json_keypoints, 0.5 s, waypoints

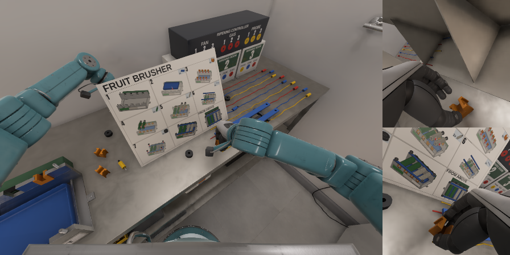R 421 -105 912, 0 0 -100, 100 6 0, 16, tips 15 30 124, 21 62 125, 4 61 125. L 605 248 906, 0 0 -100, -11 99 0, 36, tips 15 -22 125, 21 -72 125, 4 -72 125. Base. Head 0 52. Camera 143 0 1359, 62 0 -78, 0 -100 0
{"right": {"points": [420.6, -105.6, 1031.7, 402.9, -106.5, 911.6, 438.9, -104.4, 911.7], "thumb": [15.3, 30.3, 124.0], "index": [20.7, 61.5, 125.3], "middle": [3.7, 61.2, 124.9]}, "left": {"points": [604.9, 248.8, 1025.7, 601.6, 276.1, 905.7, 608.0, 220.9, 905.8], "thumb": [15.1, -21.5, 124.6], "index": [20.8, -72.3, 125.2], "middle": [4.1, -72.0, 125.2]}, "base": [0.0, 0.0, 0.000], "head": [-0.002, 0.901]}

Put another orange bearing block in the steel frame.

{"right": {"points": [468.0, -161.4, 1148.9, 458.4, -163.9, 1028.8, 478.7, -158.4, 1028.9], "thumb": [16.5, 48.7, 118.2], "index": [20.2, 49.4, 121.4], "middle": [4.0, 54.4, 122.3]}, "left": {"points": [604.6, 249.3, 1025.3, 601.2, 276.7, 905.3, 607.7, 221.4, 905.4], "thumb": [14.8, -21.9, 124.6], "index": [20.7, -72.4, 125.2], "middle": [4.1, -72.1, 125.3]}, "base": [-0.2, 0.2, 0.000]}
